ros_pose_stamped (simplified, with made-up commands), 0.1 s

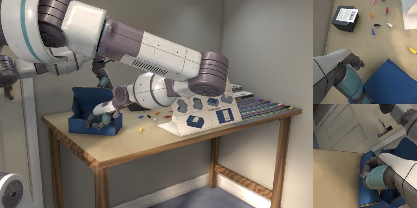R 540 -130 39, 39 11 -91, 12 98 17, 0, tips 45 96 117, 40 136 150, 7 49 80. L 685 -48 125, -54 7 -84, -83 11 55, 119, tips 22 15 151, 30 -129 153, 5 -130 155. Base. Camera -807 -721 557, 93 24 -26, 25 -97 1
right_pose: {position: {x: 0.5398, y: -0.1303, z: 0.0389}, orientation: {x: 0.078, y: 0.975, z: 0.074, w: 0.194}}
right_gripper: {position: 0.0000}
right_thumb: {thumb_x: 0.0448, thumb_y: 0.0957, thumb_z: 0.1172}
right_index: {index_x: 0.0400, index_y: 0.1363, index_z: 0.1498}
right_middle: {middle_x: 0.0072, middle_y: 0.0490, middle_z: 0.0801}
left_pose: {position: {x: 0.6854, y: -0.0484, z: 0.1251}, orientation: {x: 0.632, y: -0.720, z: -0.215, w: 0.189}}
left_gripper: {position: 0.1190}
left_thumb: {thumb_x: 0.0216, thumb_y: 0.0148, thumb_z: 0.1512}
left_index: {index_x: 0.0303, index_y: -0.1294, index_z: 0.1535}
left_middle: {middle_x: 0.0054, middle_y: -0.1304, middle_z: 0.1550}
base: {forward: 0.0000, left: 0.0000, turn_left: 0.000}

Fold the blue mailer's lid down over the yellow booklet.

right_pose: {position: {x: 0.5402, y: -0.1305, z: 0.0383}, orientation: {x: 0.078, y: 0.975, z: 0.073, w: 0.193}}
right_thumb: {thumb_x: 0.0449, thumb_y: 0.0965, thumb_z: 0.1176}
right_index: {index_x: 0.0406, index_y: 0.1363, index_z: 0.1498}
right_middle: {middle_x: 0.0082, middle_y: 0.0501, middle_z: 0.0801}
left_pose: {position: {x: 0.6858, y: -0.0487, z: 0.1246}, orientation: {x: 0.632, y: -0.720, z: -0.215, w: 0.188}}
left_thumb: {thumb_x: 0.0226, thumb_y: 0.0118, thumb_z: 0.1512}
left_index: {index_x: 0.0302, index_y: -0.1296, index_z: 0.1541}
left_middle: {middle_x: 0.0055, middle_y: -0.1297, middle_z: 0.1548}
base: {forward: -0.0001, left: -0.0001, turn_left: 0.000}
